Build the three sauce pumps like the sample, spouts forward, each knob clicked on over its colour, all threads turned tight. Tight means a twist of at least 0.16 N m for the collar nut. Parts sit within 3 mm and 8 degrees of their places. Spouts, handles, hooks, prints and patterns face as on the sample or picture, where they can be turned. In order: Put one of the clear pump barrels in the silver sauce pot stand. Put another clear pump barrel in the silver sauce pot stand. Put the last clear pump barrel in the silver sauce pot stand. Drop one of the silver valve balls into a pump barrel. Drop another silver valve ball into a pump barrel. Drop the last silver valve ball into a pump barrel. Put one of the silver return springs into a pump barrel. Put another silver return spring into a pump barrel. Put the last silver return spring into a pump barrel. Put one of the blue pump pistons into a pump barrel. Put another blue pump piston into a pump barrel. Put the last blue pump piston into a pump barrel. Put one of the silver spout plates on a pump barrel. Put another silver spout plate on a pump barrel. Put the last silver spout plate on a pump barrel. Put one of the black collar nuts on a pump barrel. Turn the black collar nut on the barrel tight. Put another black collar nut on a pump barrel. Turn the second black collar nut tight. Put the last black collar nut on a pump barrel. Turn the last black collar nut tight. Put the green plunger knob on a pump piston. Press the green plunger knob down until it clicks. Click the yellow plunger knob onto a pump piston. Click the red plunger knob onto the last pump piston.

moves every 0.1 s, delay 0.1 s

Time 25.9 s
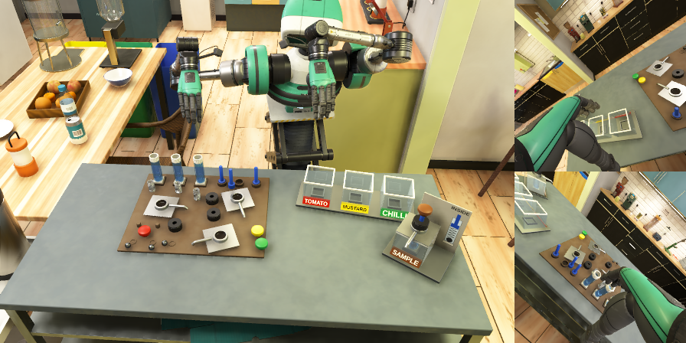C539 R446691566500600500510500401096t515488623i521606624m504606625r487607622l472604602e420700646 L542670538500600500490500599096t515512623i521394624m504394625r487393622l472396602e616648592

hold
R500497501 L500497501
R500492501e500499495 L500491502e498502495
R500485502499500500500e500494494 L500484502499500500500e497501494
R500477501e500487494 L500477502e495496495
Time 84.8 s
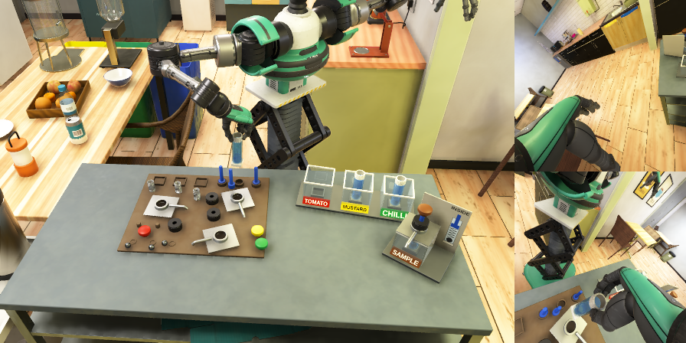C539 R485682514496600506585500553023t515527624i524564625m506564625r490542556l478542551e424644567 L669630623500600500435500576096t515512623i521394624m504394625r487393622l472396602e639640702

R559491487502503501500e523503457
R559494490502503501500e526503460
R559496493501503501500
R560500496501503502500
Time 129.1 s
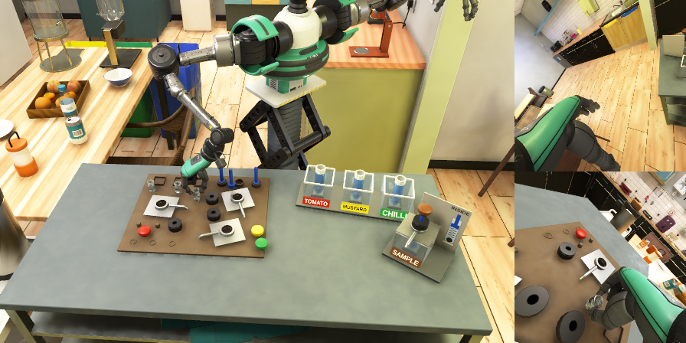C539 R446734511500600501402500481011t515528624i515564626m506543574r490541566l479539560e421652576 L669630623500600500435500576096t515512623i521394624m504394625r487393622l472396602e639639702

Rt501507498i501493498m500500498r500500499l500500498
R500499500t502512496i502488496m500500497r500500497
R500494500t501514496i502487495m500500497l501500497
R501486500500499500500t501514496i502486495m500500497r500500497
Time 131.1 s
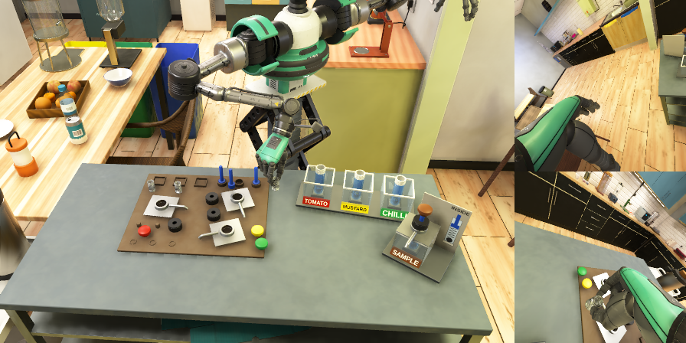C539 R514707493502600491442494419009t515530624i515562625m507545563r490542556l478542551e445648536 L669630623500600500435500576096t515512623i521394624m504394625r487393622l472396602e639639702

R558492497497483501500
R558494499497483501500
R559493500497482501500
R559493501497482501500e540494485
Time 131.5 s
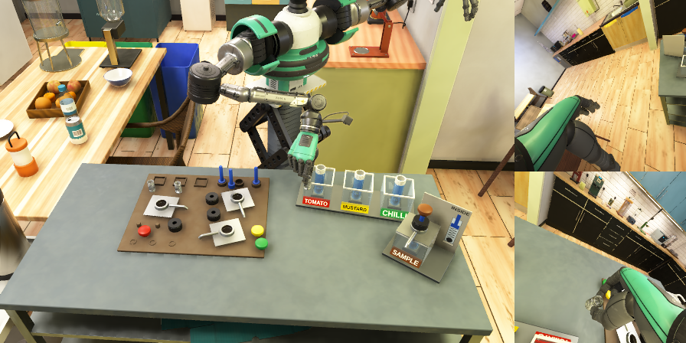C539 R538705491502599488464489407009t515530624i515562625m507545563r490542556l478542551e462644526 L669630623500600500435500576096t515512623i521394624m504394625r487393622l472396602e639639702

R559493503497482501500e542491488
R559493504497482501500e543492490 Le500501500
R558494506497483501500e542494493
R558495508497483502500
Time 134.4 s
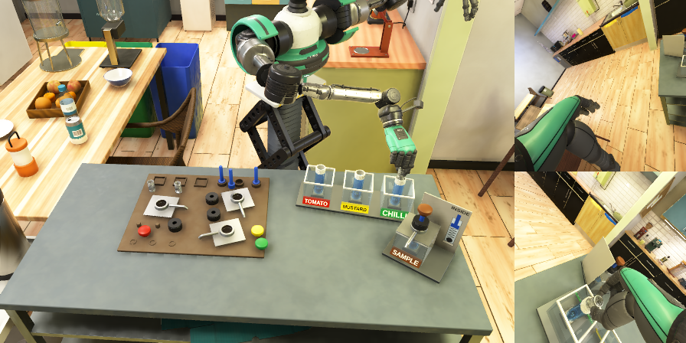C539 R608706501503599486528486405009t515530624i515562625m507545563r490542556l478542551e516644523 L669630623500600500435500576096t515512623i521394624m504394625r487393622l472396602e639639702

R501505496508500502500
R500503497506500501500
hold
hold
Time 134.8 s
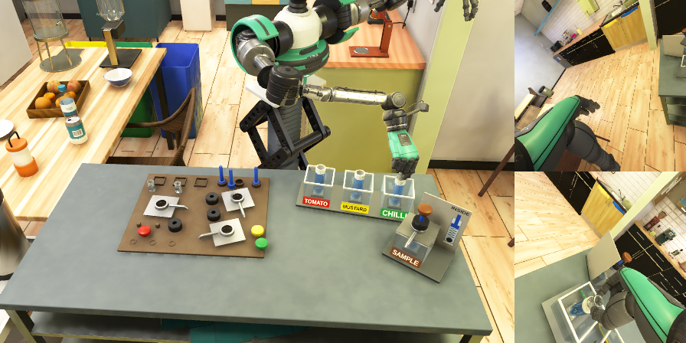C539 R609708500499600499528500404009t515530624i515562625m507545563r490542556l478542551e517645523 L669630623500600500435500576096t515512623i521394624m504394625r487393622l472396602e639639702

hold
R500500500t501509498i502491498r500501500
R500501500t500502500i500498500r500501500
Rt500499500i500501500r500499500
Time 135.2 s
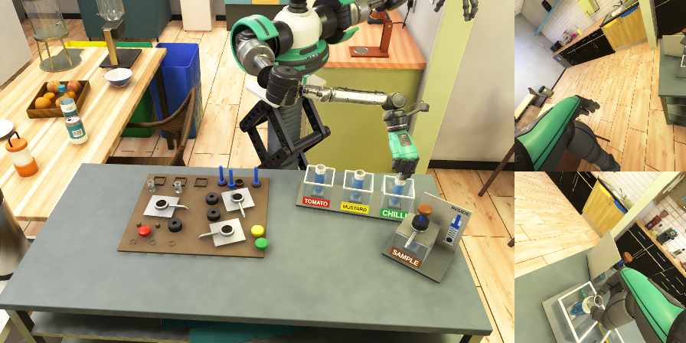C539 R609708500499600500528500404009t515530624i516562626m507545563r490542556l478542551e517645523 L669630623500600500435500576096t515512623i521394624m504394625r487393622l472396602e639639702

R499499500t500498500r500499500
R498495499i500502499
R493492497t500498500i500502500e495492498
R480494491500498500500t500494500i500508500m500500502r500499502l500499501
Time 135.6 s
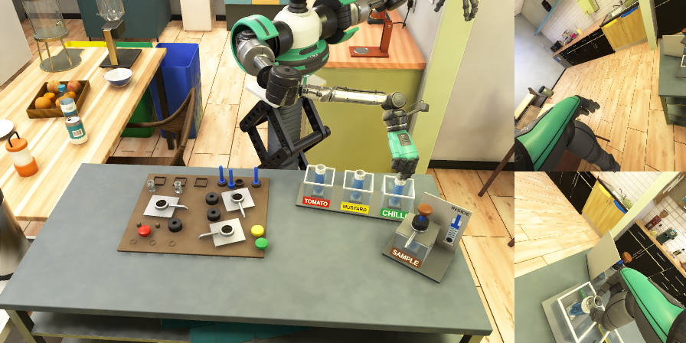C539 R608707500499600500528500404012t515527624i515564625m507545563r490541556l478542551e517645523 L669630623500600500435500576096t515512623i521394624m504394625r487393622l472396602e639639702

R466499484500495500500t500489500i500512500m500500504l500498504
R453504478500491501500t500491500m500500506r500499506l500499503
R446505477501488500500m500500506l501498503
R443506478501486500500m499500506r500500503l501499504e435499498
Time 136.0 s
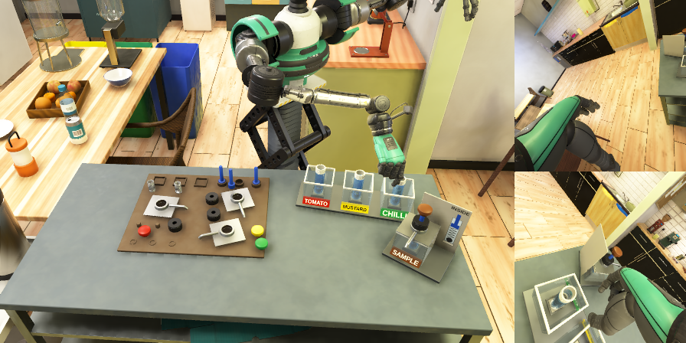C539 R594707493498600499537500407028t515518624i515576625m507545568r490540561l478540555e503644520 L669630623500600499435500576096t515512623i521394624m504394625r487393622l472396602e639639702

R442505480500486500500m499499505r500500502l501499504 Le500500499
R443505483500485500500r500500502l500501503
R442507485501485500500m500499502r500500502l500500502
R442504486501485500500r500500502
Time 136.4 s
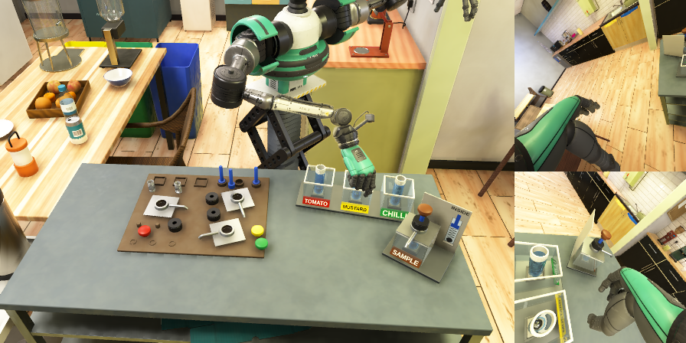C539 R570710485499600499555500416029t515516624i515577625m506544574r490540564l479539559e477645520 L669630623500600500435500576096t515512623i521394624m504394625r487393622l472396602e639639702

R440506488500486500500r500500502
R439507491500486500500
R440506493500485500500
R440506496500485500500
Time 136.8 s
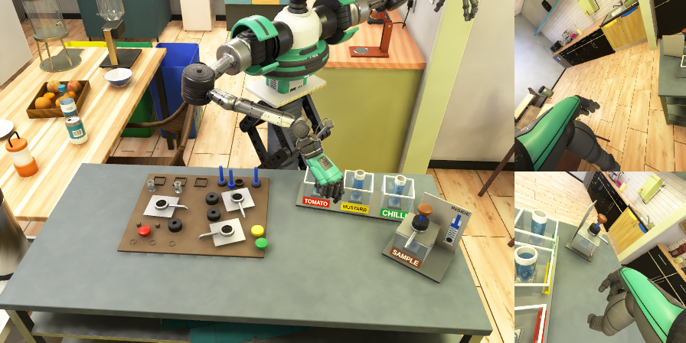C539 R546712480499600499570500429029t515516624i515577625m506543574r490540566l478539560e455647529 L669630623500600500435500576096t515512623i521394624m504394625r487393622l472396602e639639702

R440507498500485500500
R440507500501485500500
R440506503501485500500
R440507506500485500500e474506533 Le500500501
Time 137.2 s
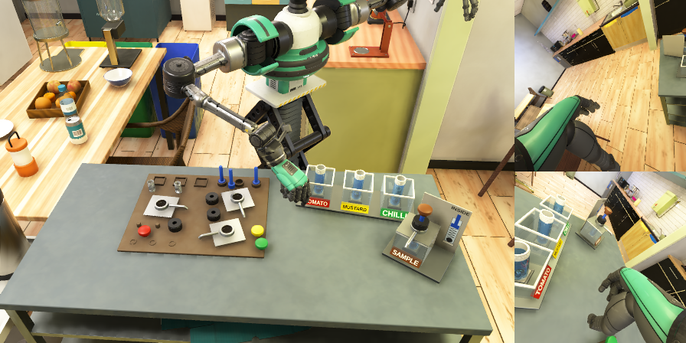C539 R522715479500600499584500445029t515516624i515577625m506543574r490540566l478539560e439648542 L669630623500600500435500576096t515512623i521394624m504394625r487393622l472396602e639639702

R440507509500485500500
R441507512500485500500
R441507515500484501500
R442507517500484501500
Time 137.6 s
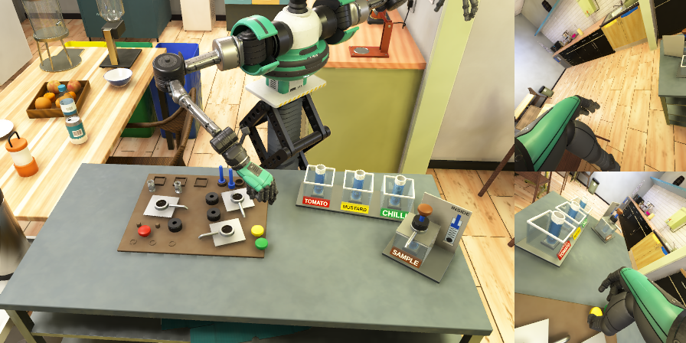C539 R497718483500600499593499463029t515516624i515577625m506543574r490540566l478539560e429651556 L669630623500600499435501576096t515512623i521394624m504394625r487393622l472396602e639639702

R443506519500485501500e489508527
R444507522501485500500e490509528
R445507524501485500500e492508526
R445507526500484501500e494507522
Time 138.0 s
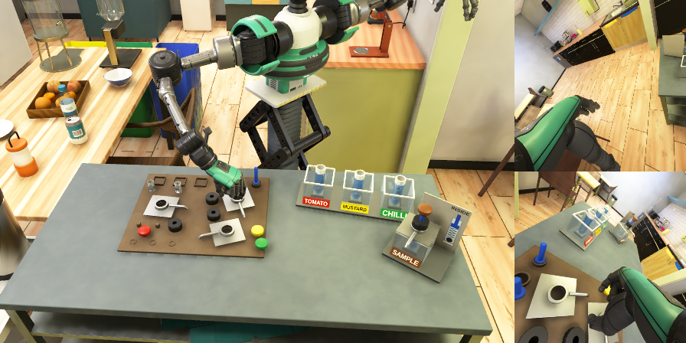C539 R474720491501600499599499484029t515516624i515577625m506543574r490540566l478539560e424653568 L669630623500600500435500576096t515512623i521394624m504394625r487393622l472396602e639639702

R446506527500484501500
R447506530500485501500
R448507532501485501500
R449507533501486501500
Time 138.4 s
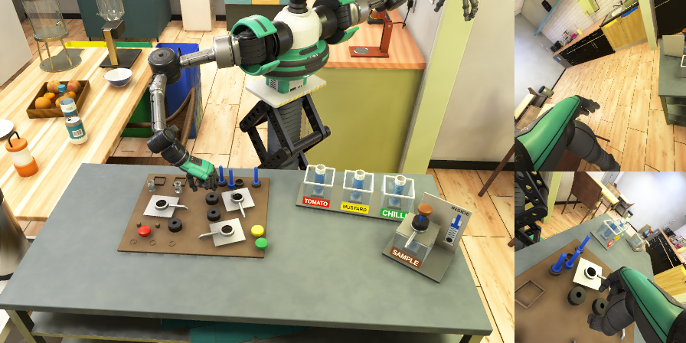C539 R452723503501600498600499504029t515516624i515577625m506543574r490540566l478539560e421656578 L669630623500600500435500576096t515512623i521394624m504394625r487393622l472396602e639639702

R452506534501488501500
R457506532500492501500
R465506527500495501500
R478506517
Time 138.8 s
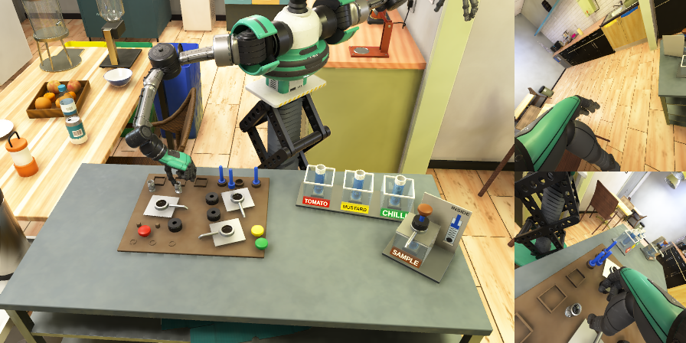C539 R434726516501600498598499519029t515516624i515577625m506543574r490540566l478539560e420655587 L669630623500600500435500576096t515512623i521394624m504394625r487393622l472396602e639639702

R489507508501499501500
R497506502
R499504500
hold
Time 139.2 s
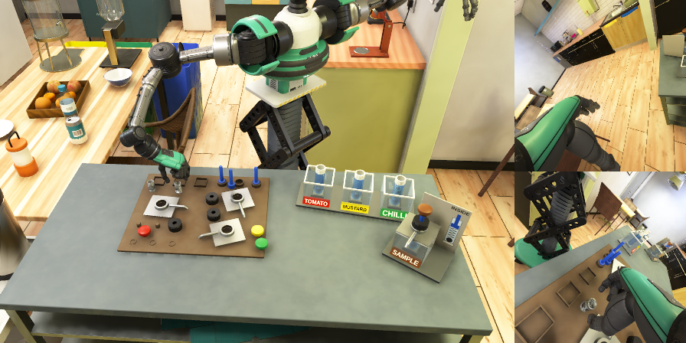C539 R430728520501600498598500520029t515516624i515577625m506543574r490540566l478539560e420655589 L669630623500600500435500576096t515512623i521394624m504394625r487393622l472396602e639639702

hold
hold
R500505500500500501500t500505500i500496500
R500510500
R501513500501500501500t500505500i500496500
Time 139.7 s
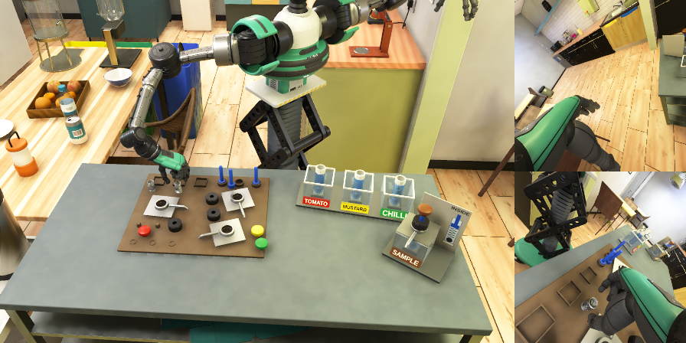C539 R429730520500600498598501520026t515519624i515575625m506543574r490540566l478539560e420655589 L669630623500600500435500576096t515512623i521394624m504394625r487393622l472396602e639639702

R501512500t500504500i500496500
R500509500t500503500
R499506500t500503500i500496500
Rt500504500i500496500
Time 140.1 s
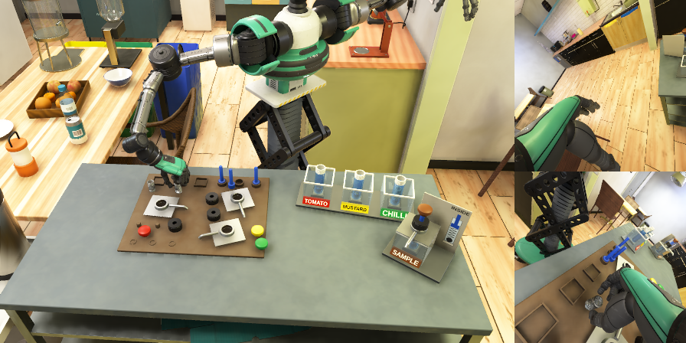C539 R430734520499600499598501520019t515523624i516571625m506543574r490540566l478539560e420657587 L669630623500600500435500576096t515512623i521394624m504394625r487393622l472396602e639639702

Ri499496500
R501500500t499504500i499496500
Rt500504500i500496500
Rt500504500i500495500
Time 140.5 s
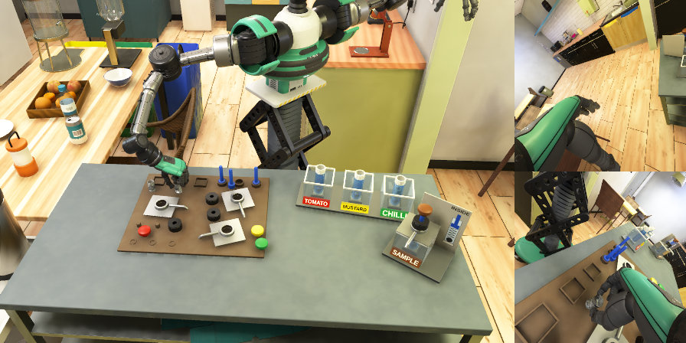C539 R430735519499600499598501520012t515527624i515566625m506543574r490540566l478539560e420657587 L669630623500600500435500576096t515512623i521394624m504394625r487393622l472396602e639639702

Rt500504500i500495500
Rt500501500i500499500
Rt500506498i501494498m500500499r500500499l500500499
R500499500t501511496i502489496m500500497r500500497l501500497
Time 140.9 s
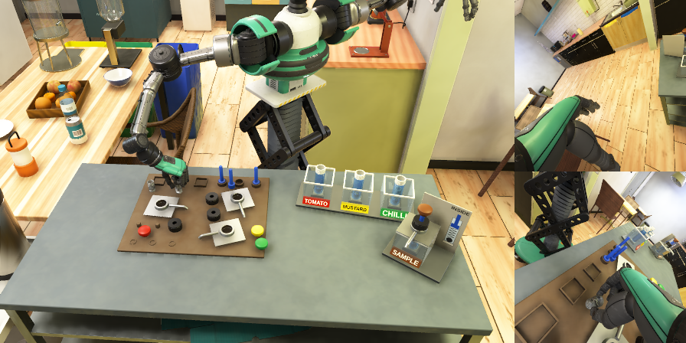C539 R430735520499600499598501520010t515529625i515564626m506543574r490540566l478539560e420657587 L669630623500600500435500576096t515512623i521394624m504394625r487393622l472396602e639639702

R500493500t501514496i502487496
R502485499m500500497r500500497l501501497
R511475495i502488496m500500497r500500497l501501497
R523468491500500499500i502487496m500500497r500500497
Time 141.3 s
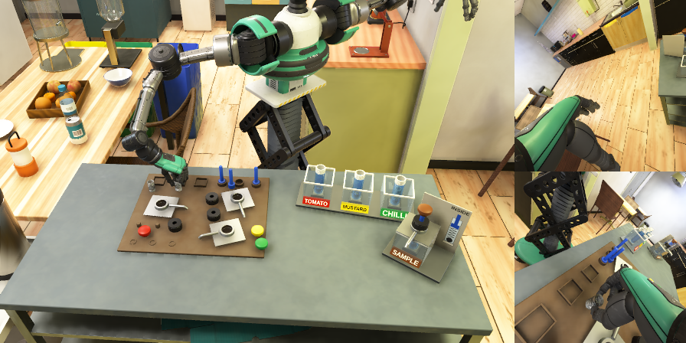C539 R430731519499600499598501520008t515531624i516563625m506544571r490540563l479539556e420656587 L669630623500600500435500576096t515512623i521394624m504394625r487393622l472396602e639639702

R537468485500500498500m500500497r500500497l500500498e500497497
R547473482500500497500m500500497r500500497l500500498
R554479480501500497500
R556484480501500497500t502513496m500500497r500501498l500501498
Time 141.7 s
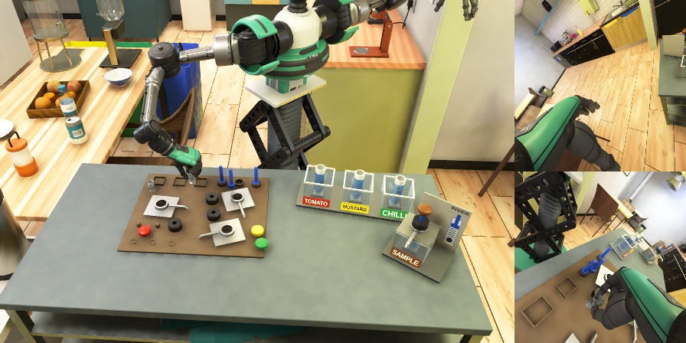C539 R446719513502600499598499520008t515530624i516563625m506544567r490540559l479540553e420654586 L669630624500600500435500576096t515512623i521394624m504394625r487393622l472396602e639639702

R557487482500500497500
R558488483500500497500m500500497
R559489485500500497500m500501498r499501499l500501499
R560490487500500497500
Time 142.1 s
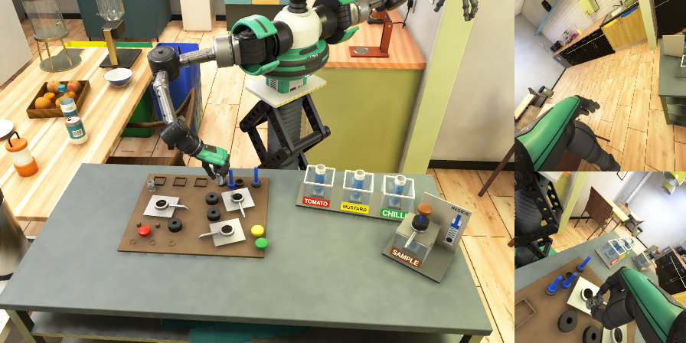C539 R470714506505600500598495520008t515531624i516563625m506544564r490541557l479541552e421653577 L669630623500600500435500576096t515512623i521394624m504394625r487393622l472396602e639639702

R560491489500500497500e509502472
R560491490500500497500r500501499
R560491492500500497500
R560491494500500497500
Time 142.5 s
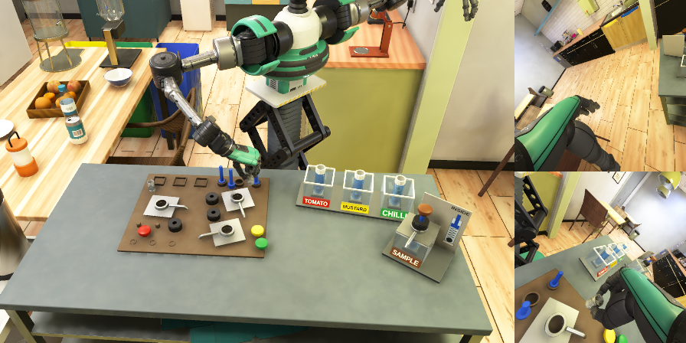C539 R494710502508600501598492521008t515531624i516563625m506545563r490542556l478541551e425653565 L669630623500600500435500576096t515512623i521394624m504394625r487393622l472396602e639639702

R560490495500501497500
R560490497500501497500
R560491499500500497500
R560491500500500497500
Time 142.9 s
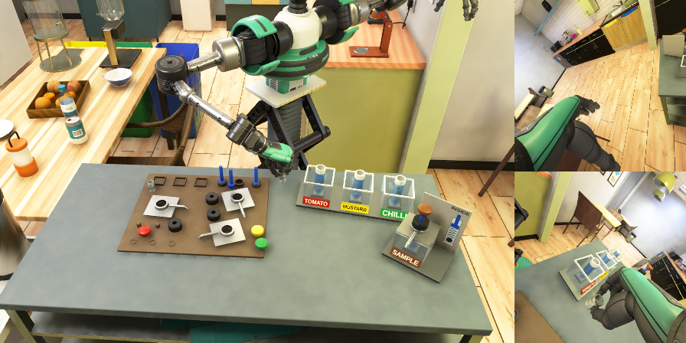C539 R519706500512599502597488520008t515531624i516563625m506545563r490542556l478541551e431650552 L669630623500600500435500576096t515512623i521394624m504394625r487393622l472396602e639639702

R560491501500500497500
R560491503500500497500
R560492505500500497500
R560492506500501497500
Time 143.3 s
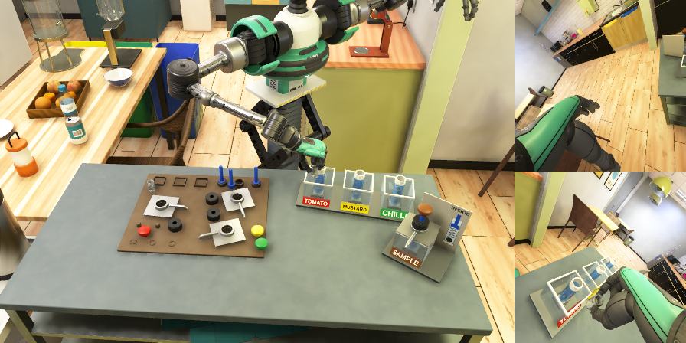C539 R544702501515599503597485520008t515531624i516563625m506545563r490542556l478541551e443647538 L669630623500600500435500576096t515512623i521394624m504394625r487393622l472396602e639639702

R560493508500501497500e538490473
R559495509500500497500e540489476
R552497509
R541502508
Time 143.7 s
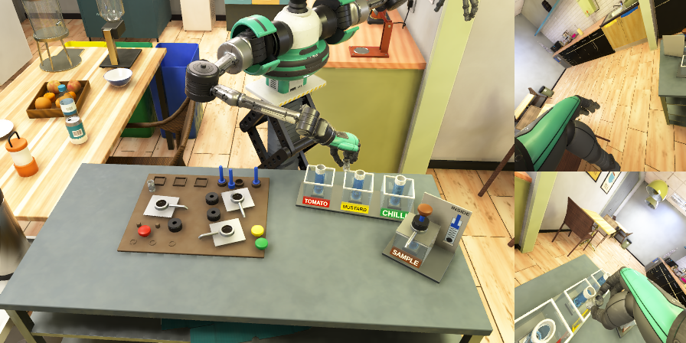C539 R568700505519598503596481520008t515531624i516563625m506545563r490542556l478541551e458644528 L669630623500600500435500576096t515512623i521394624m504394625r487393622l472396602e639639702

R525506504499501499500
R511509502
R502508500
R500504500
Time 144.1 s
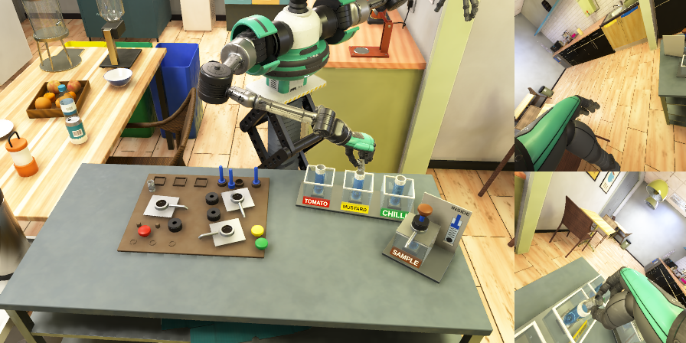C539 R578702507519598503596481520008t515531624i516563625m506545563r490542556l478541551e467643523 L669630623500600500435500576096t515512623i521394624m504394625r487393622l472396602e639639702

hold
hold
R500500500
hold
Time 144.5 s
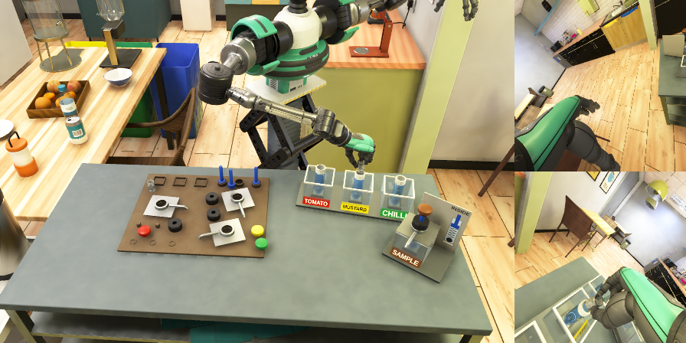C539 R578703507519598503596480520008t515531624i516563625m506545563r490542556l478541551e468643523 L669630623500600500435500576096t515512623i521394624m504394625r487393622l472396602e639639702

hold
R500501500
R500502500
R500503500
R500503500
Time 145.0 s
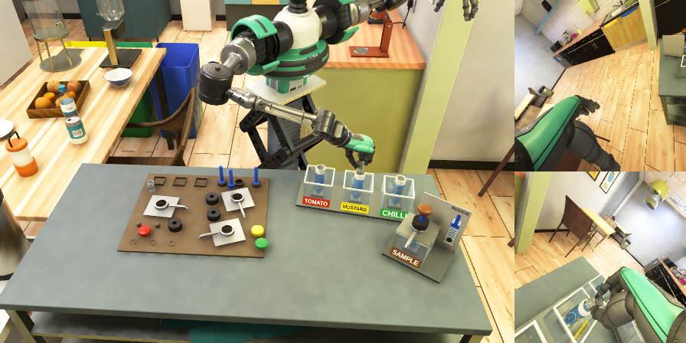C539 R578704507519598503596480520008t515531624i516563625m506545563r490542556l478541551e468643523 L669630623500600500435500576096t515512623i521394624m504394625r487393622l472396602e639639702

R500503500
R498503500
R498503500500500501500
R499503500499500503500
